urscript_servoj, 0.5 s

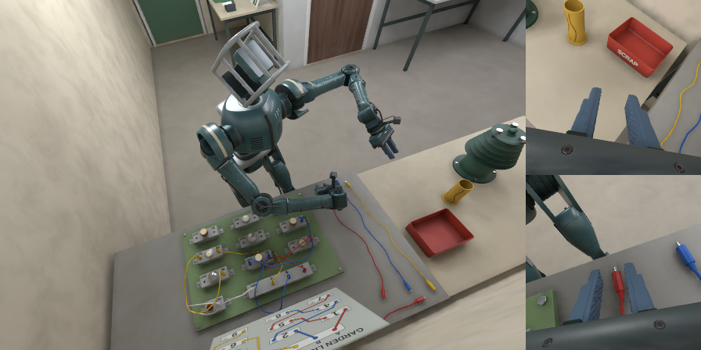R joints 58 -3 -64 60 98 -99 88, 367 113 46, -67 35 -66, 46 89 1, 27. L joints 98 81 -96 122 50 -63 -117, 511 379 198, 74 14 -66, 19 -98 0, 30. Torso joints 371. Base. Camera 725 -431 1005, -50 32 -80, 63 78 -9
servoj([1.0142, -0.0551, -1.1167, 1.0499, 1.7120, -1.7317, 1.5306]) # right
rq_move(192) # right
servoj([1.7040, 1.4135, -1.6827, 2.1330, 0.8660, -1.0933, -2.0463]) # left
rq_move(185) # left
set_torso([0.371])
set_base([0.000, 0.000, 0.0000])

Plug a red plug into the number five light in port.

servoj([0.9897, -0.0448, -1.1182, 1.0542, 1.6947, -1.6982, 1.5369]) # right
